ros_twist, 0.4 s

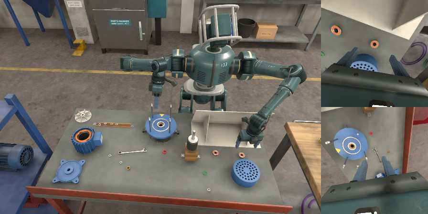R 415 -313 1087, 26 -6 -96, 96 0 27, 42. L 486 191 864, -1 0 -100, -10 99 0, 92. Base. Camera 1211 -215 1839, -72 -7 -69, -8 100 -1

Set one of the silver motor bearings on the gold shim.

right_twist: {linear: {x: 0.000, y: 0.000, z: 0.000}, angular: {x: 0.00, y: 0.00, z: 0.00}}
right_gripper: {position: 0.042}
left_twist: {linear: {x: 0.000, y: -0.003, z: -0.112}, angular: {x: 0.00, y: 0.01, z: 0.33}}
left_gripper: {position: 0.052}
cmd_vel: {linear: {x: 0.000, y: 0.000}, angular: {z: 0.000}}
